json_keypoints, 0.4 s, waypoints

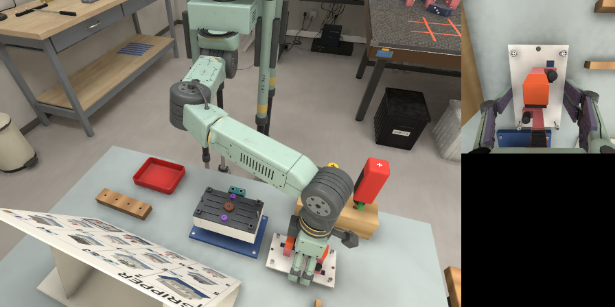R 750 363 19, 0 0 -100, 100 -4 0, 87. Base. Camera 1063 290 631, -69 -21 -70, -28 96 -2
{"arm": {"points": [749.6, 363.1, 139.3, 696.0, 365.2, 19.3, 803.2, 360.6, 19.3]}, "base": [0.0, 0.0, 0.000]}

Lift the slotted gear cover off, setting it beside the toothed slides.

{"arm": {"points": [749.4, 363.0, 139.1, 690.4, 365.5, 19.0, 808.7, 360.4, 19.1]}, "base": [-0.1, -0.1, 0.000]}
